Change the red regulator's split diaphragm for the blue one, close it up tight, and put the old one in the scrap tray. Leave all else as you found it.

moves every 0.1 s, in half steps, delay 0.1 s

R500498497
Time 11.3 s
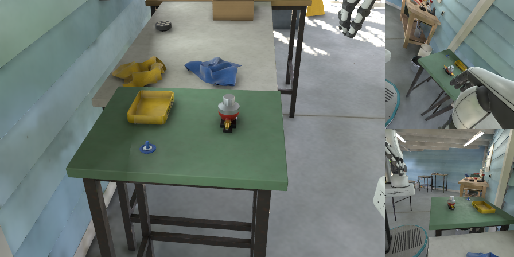C533 R616588499500600501401500489136t521485675i530648677m506649678r482650673l460647646e626502410

R498504499
R498514499e500516500
R500530497e500532500
R500542497e500542500
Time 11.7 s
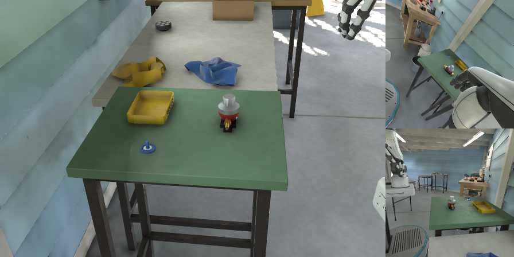C533 R616590500500600501401500489136t521485675i530648677m506649678r482650673l460647646e626503410

R498550499e500542500
R497546498e500542500
R498542496e500542500
R500538497e500542497
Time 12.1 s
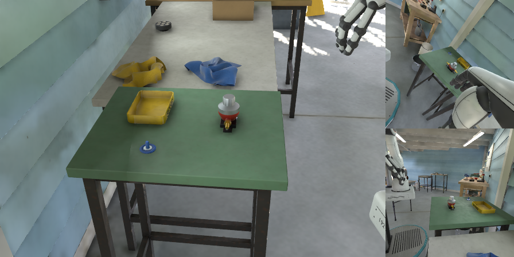C533 R616601500500600501401500489136t521485675i530648677m506649678r482650673l460647646e626512411

R498540499e500542500
R498540499e500542500
R500540497e500542500
R500536497e500542497
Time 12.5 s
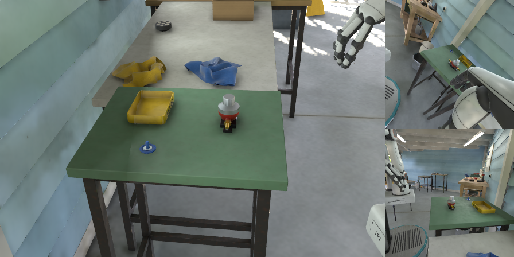C533 R616610500500600501401500489136t521485675i530648677m506649678r482650673l460647646e626522411

R498528499e500542497
R498516499e500526497
hold
hold
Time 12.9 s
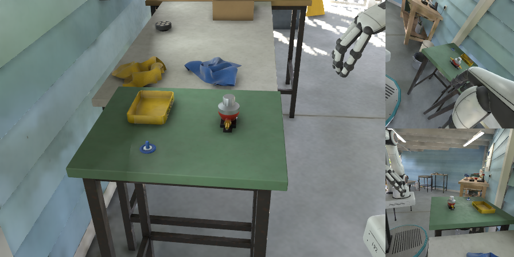C533 R616615500500600501401500489136t521485675i530648677m506649678r482650673l460647646e626530410

hold
hold
R495500497500502500500
R481498496500508500500t500506501i500494501m500494500r500494500l500496502
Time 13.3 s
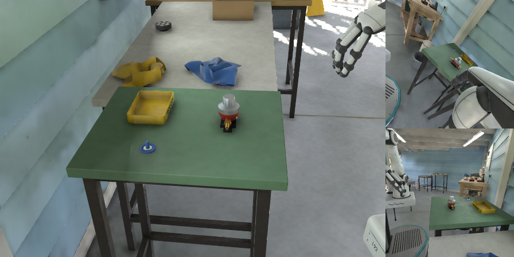C533 R616615500500600501401500489136t521485675i530648677m506649678r482650673l460647646e626530410

R463496493500518500500t500511501i500489501m500488500r500488500l500492504
R443494491501532498500t500511501i500488501m500488500r500488500
R425492491501546498500t500512500i500489500m500488500r500488500
R419492489502554501500t500512500i500489500m500488500r500488500l501497502
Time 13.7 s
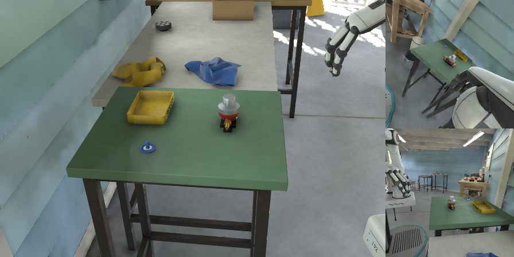C533 R607615499501600500400501507119t521496677i530636678m506637678r482637673l460640650e624528405

R422494489503558502500t500512500i500490500m500488500r500488500l501496502
R429494489504560501500t500512500i500489500m500488500r500488500
R433494491503560500500t500512500i500489500m500488500r500488500l500494503
R440494491503554502500t500511500i500489500m500490500r500490500l500493503
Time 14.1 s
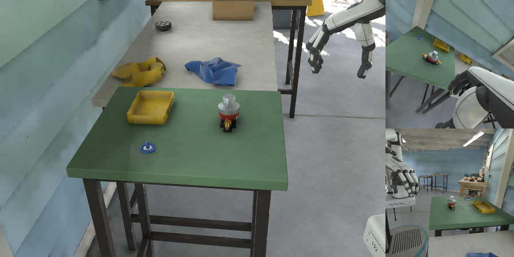C533 R591614497501600499413502549089t521511677i530622678m506622678r482622673l461636652e620525388

R447496492504548501500t500503500i500499500m500499500r500496500l500489503
R454498492503546500500t500499500i500499500m500499500r500499500l500494502
R457498494503542500500t500499500i500499500r500499500
R462498495504538501500t501513499i500491499m500495499l500494500
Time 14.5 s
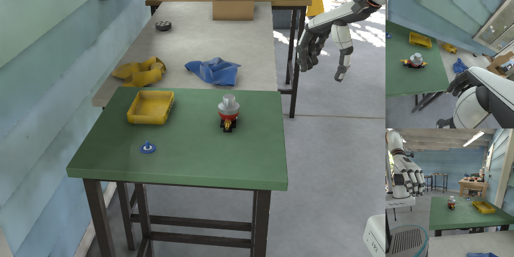C533 R580614496501600499437502578079t521516677i530617678m506616678r482615673l461625655e621525376

R462496495504536501500t500502500i500498500m500497500l500497500
R465498494502534501500t500507500i500496500m500497500l500494499
R465496494500534500500t499496500i500502500m500500501
R465498494500536500500i500501500l500496500
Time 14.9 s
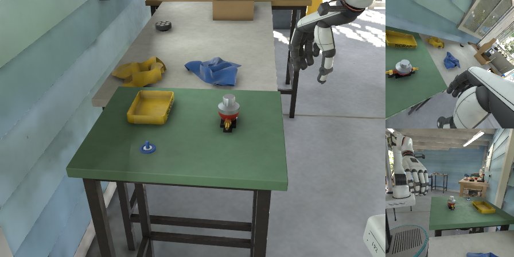C533 R573613495500600500460501592067t522523677i530611678m506612678r482614673l461619655e624526373

R463498496503536500500m500501500l500499500
R462500495501538498500
R461500497500540500500
R456500496500546500500
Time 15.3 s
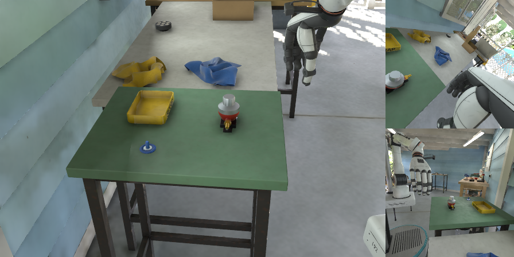C533 R565613494501600500488500599071t521520676i530613678m506613678r482614673l461617655e625525375

R447500494501554498500
R443500494501560498500
R440502494500560500500
R440504494500560500500
